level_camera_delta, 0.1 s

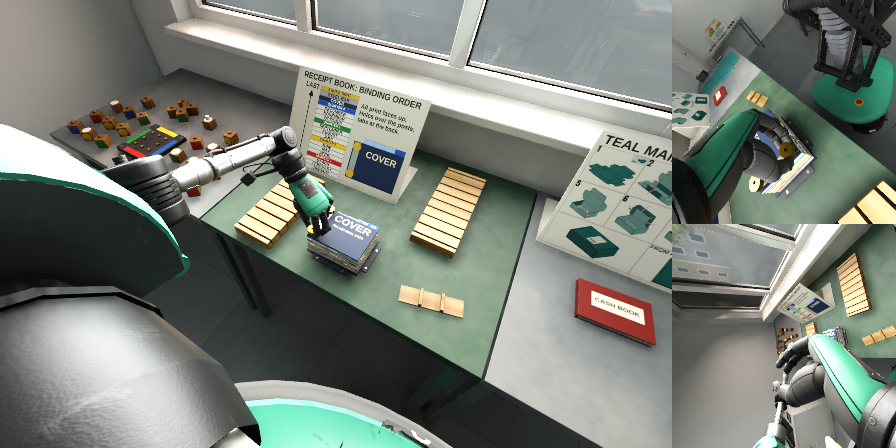R 325 105 212, -93 -26 25, 5 60 80, 19, tips 15 30 124, 24 64 125, 6 64 125, -10 40 66, -22 39 59. L -65 603 476, 0 100 1, -70 -1 72, 16, tips 13 -32 123, 24 -64 125, 6 -63 124, -10 -43 56, -22 -42 51. Base. Head 32 50. Camera 1442, -1 78 63, 100 1 0

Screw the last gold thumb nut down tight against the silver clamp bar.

R500500500500500500499t500500500i500500500m500500500l500500500 L499499499499529501486t501497499i500502499m500501499r500500500l501500501 B500500500
